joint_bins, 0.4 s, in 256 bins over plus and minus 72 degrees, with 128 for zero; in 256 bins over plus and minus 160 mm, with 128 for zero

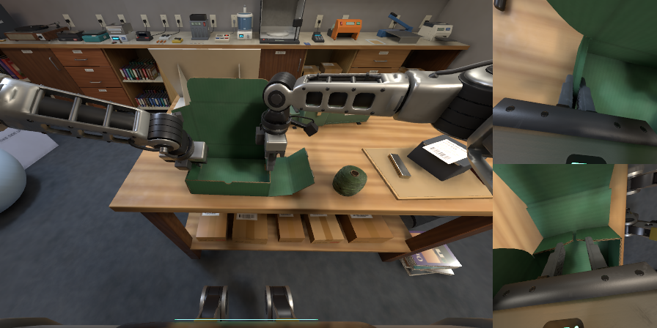R joints 91 25 -98 93 91 -82 -21, 449 -69 76, -1 0 -100, -100 1 1, 37. L joints 104 40 -124 115 -119 59 85, 467 162 48, 43 1 -90, -4 -100 -3, 8. Torso joints 388. Base. Head 0 49. Camera 117 1 439, 66 0 -75, 0 -100 0

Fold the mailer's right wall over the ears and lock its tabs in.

137 155 130 158 117 133 90 30 128 128 128 128 128 128 128 0 128 128 128 128 128 128
